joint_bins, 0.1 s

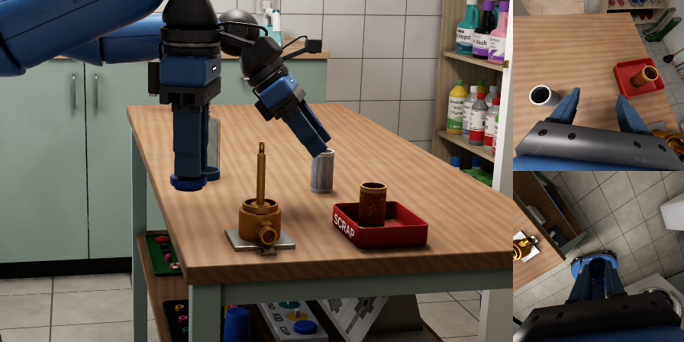R joints -8 13 101 0 -114 -169, 497 -153 180, 0 0 -100, -4 -100 0, 25. L joints 12 9 85 11 -57 162, 627 298 114, 63 -3 -78, -4 -100 0, 66. Torso joints 829. Base. Camera 669 -1082 408, -10 96 -24, 99 11 3

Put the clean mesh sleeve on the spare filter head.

128 128 128 128 128 128 38 137 125 133 127 126 130 179 128 128 128 128
